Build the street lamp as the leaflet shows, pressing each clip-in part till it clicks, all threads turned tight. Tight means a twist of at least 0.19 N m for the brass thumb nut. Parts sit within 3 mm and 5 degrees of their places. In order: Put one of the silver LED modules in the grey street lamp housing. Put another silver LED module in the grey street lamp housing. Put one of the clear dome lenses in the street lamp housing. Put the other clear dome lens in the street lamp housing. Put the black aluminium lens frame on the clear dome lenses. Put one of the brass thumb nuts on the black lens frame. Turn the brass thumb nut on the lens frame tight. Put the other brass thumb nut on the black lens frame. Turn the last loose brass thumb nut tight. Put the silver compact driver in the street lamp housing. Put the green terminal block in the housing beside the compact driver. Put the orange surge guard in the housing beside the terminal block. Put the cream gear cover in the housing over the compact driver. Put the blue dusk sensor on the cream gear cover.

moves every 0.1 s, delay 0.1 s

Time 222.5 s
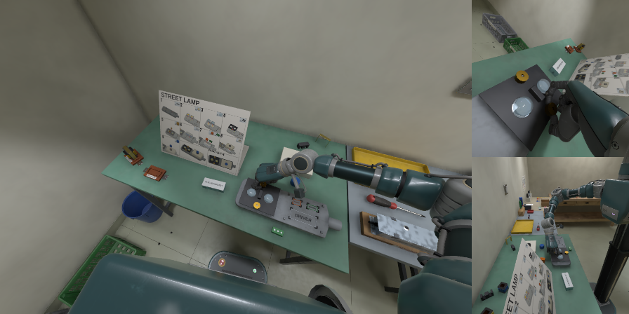C555 R527654319499600504400498509004t505534607i529560608m507545569r490542562l479541556e609572271

hold
Rt509508496i493491494
Rt509508495
Rt510509495i494491494
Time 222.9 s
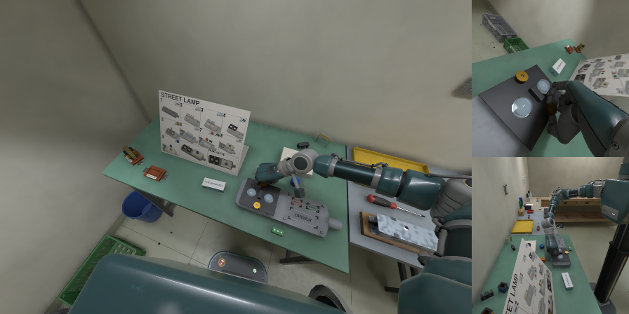C555 R527654319499600504400498509006t508533607i527561609m507545569r490542562l479541556e609572271

Rt510509495i495490494
hold
Rt507510494i497488494
Rt503498499i497499499
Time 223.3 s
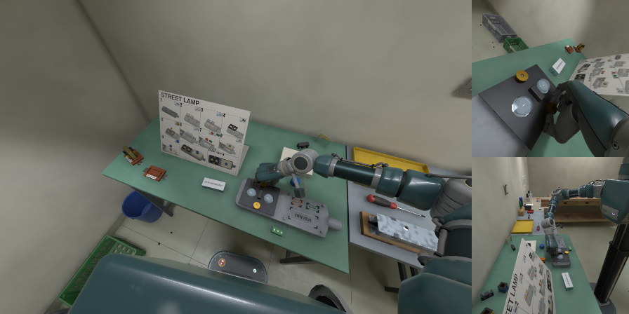C555 R527654319499600504400498509009t515531607i520565609m507545569r490542562l479541556e609572271

Rt503497499i498502499
Rt502496499i500504499
Rt499498500i501503500
Rt493499500i506501500
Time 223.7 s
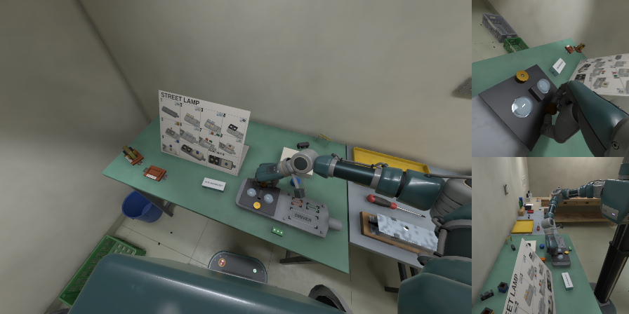C555 R527654319499600504400498509015t519527606i517567608m507545569r490542562l479541556e609572271

Rt487502500i511497500
Rt486503500i512495499
Rt491505500i507494499
Rt499508499i500492498
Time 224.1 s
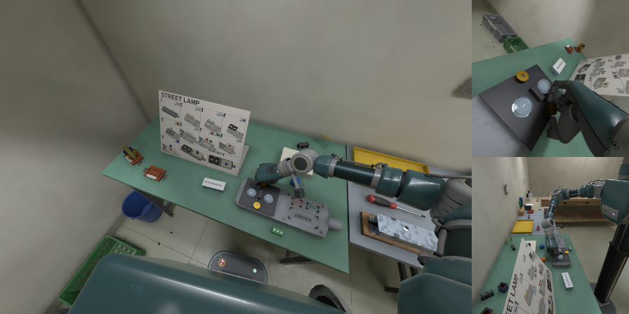C555 R527654319499600504400498509011t505529606i529565608m507545569r490542562l479541556e609572271

Rt506511498i495489497
Rt509512497i494488496
Rt509508498i494491496
hold
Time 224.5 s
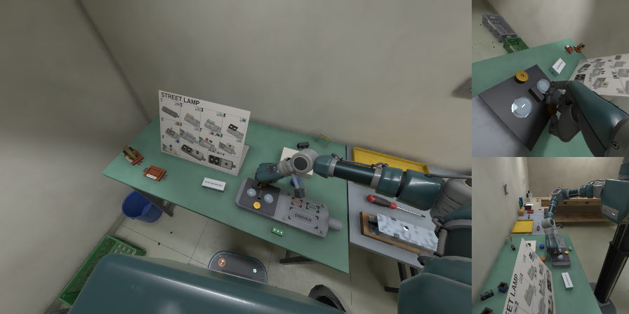C555 R527654319499600504400498509003t505534607i530559608m507545569r490542562l479541556e609572271

Rt509507496
Rt510508495i494491494
Rt510508495i493491494
Rt510509495
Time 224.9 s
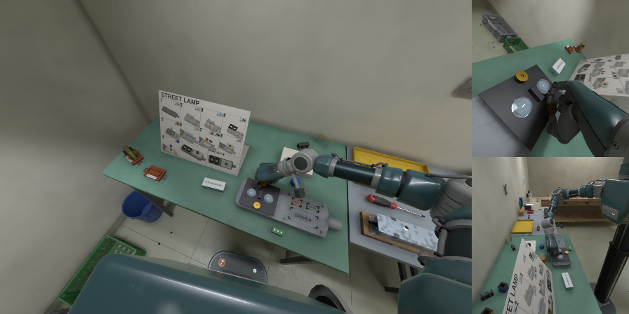C555 R527654319499600504400498509006t509532607i526562609m507545569r490542562l479541556e609572271

Rt509509495i495489494
Rt508509494
hold
Rt503498499i499500499
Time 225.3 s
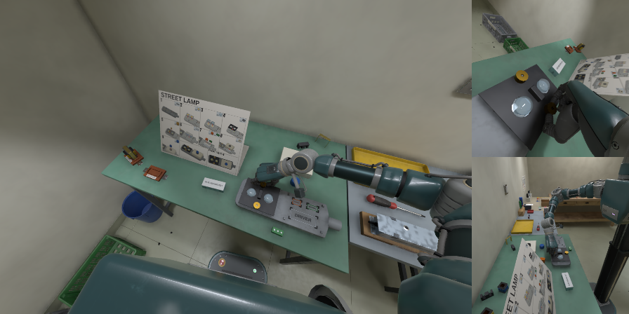C555 R527654319499600504400498509010t516530607i518565609m507545569r490542562l479541556e609572271

Rt502497499i500504499
Rt500497500
Rt495498500i504502500
Rt489500500i509499500
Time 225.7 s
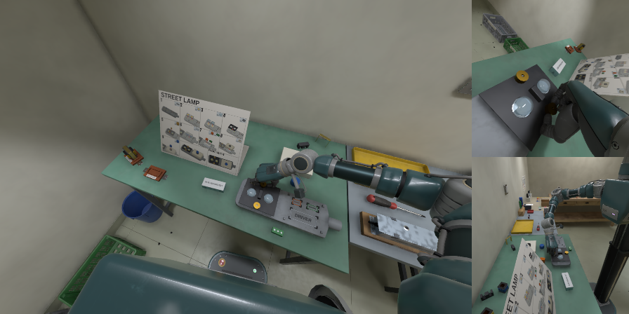C555 R527654319499600504400498509015t518527606i518568608m507545569r490542562l479541556e609572271

R499500500t486502500i512496500
Rt489504500i510494500
Rt496506500i503493499
Rt504510498i497490497
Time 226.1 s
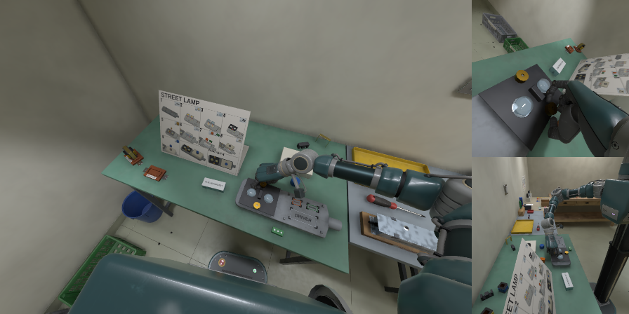C555 R527654319499600504400498509010t504529607i530564609m507545569r490542562l479541556e609572271

Rt508513497i493488495
Rt509509498
hold
Rt509507497i494491495
